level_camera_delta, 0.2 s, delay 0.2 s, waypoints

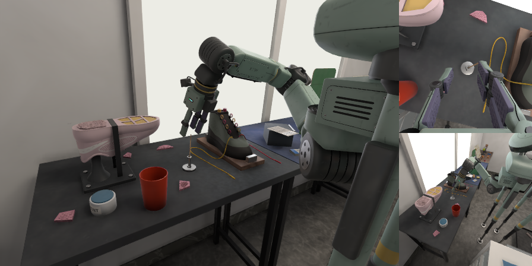R -24 219 646, -27 90 34, 68 -7 73, 44. Base. Camera 383, 1 34 94, 100 -3 0

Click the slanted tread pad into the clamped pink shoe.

R497524438491472479514 B500500500
